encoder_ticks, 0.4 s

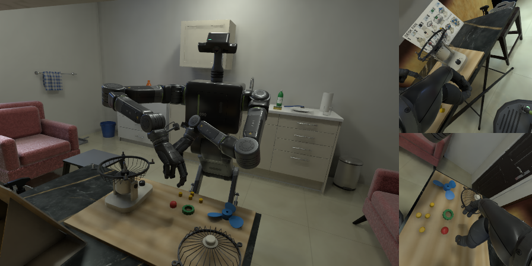R joints 94 37 -103 106 84 -41 4, 454 -33 888, 1 0 -100, 39 92 0, 58, tips 15 10 124, 24 83 125, 6 83 125, -10 40 66, -22 39 60. L joints 63 1 -98 127 23 -98 82, 230 -119 837, 0 0 -100, -81 59 0, 0, tips 15 -42 124, 24 -50 125, 7 -51 125, -10 -41 60, -21 -40 55. Torso joints 273. Base. Camera 1086 239 1267, -92 -27 -28, -30 95 6
3113,2464,880,3249,3003,1580,2092,58,15,10,124,24,83,125,6,83,125,-10,40,66,-22,39,60,2764,2065,932,3491,2306,933,2982,0,15,-42,124,24,-50,125,7,-51,125,-10,-41,60,-21,-40,55,273,0,0,2048

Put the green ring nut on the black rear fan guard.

3029,2352,854,3191,2814,1618,2282,58,15,10,124,24,83,125,6,84,125,-10,40,66,-21,39,60,2765,2063,934,3492,2307,931,2982,0,16,-45,123,23,-47,124,6,-49,124,-10,-42,60,-21,-40,55,272,0,0,2048
